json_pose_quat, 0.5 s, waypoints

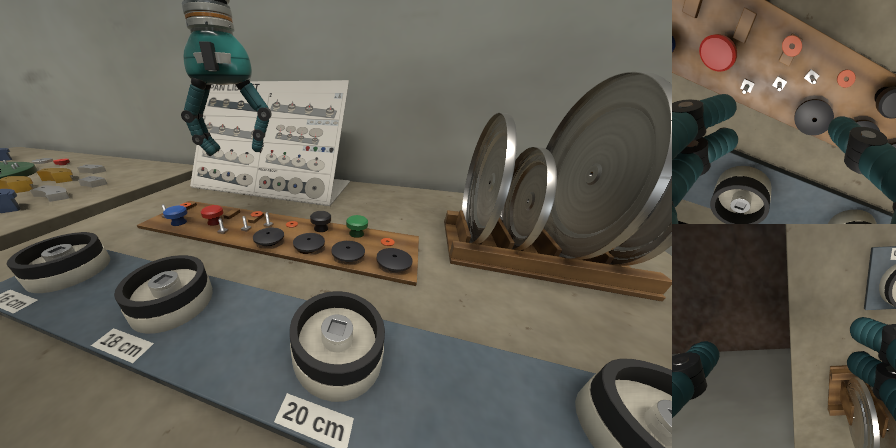R 308 -422 338, 0 1 -100, -1 100 1, 80, tips 0 -49 145, 12 48 147, -12 48 147. L 541 321 158, 0 0 -100, 41 -91 0, 56, tips 0 36 146, 12 -37 147, -12 -37 147. Base. Head 18 29. Camera 194 28 236, 83 27 -48, 31 -95 0
{"right": {"position": [0.308, -0.422, 0.338], "rotation": [0.001, 0.005, -1.000, -0.005], "gripper": 0.080, "thumb": [0.000, -0.049, 0.145], "index": [0.012, 0.048, 0.147], "middle": [-0.012, 0.048, 0.147]}, "left": {"position": [0.541, 0.321, 0.158], "rotation": [0.001, 0.977, 0.211, 0.002], "gripper": 0.056, "thumb": [0.000, 0.036, 0.146], "index": [0.012, -0.037, 0.147], "middle": [-0.012, -0.037, 0.147]}, "base": [0.000, 0.000, 0.000], "head": [0.316, 0.504]}

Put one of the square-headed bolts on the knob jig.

{"left": {"position": [0.526, 0.337, 0.150], "rotation": [0.001, 0.943, 0.333, 0.003], "gripper": 0.024, "thumb": [0.000, 0.020, 0.145], "index": [0.012, -0.021, 0.146], "middle": [-0.012, -0.021, 0.146]}, "head": [0.314, 0.503]}
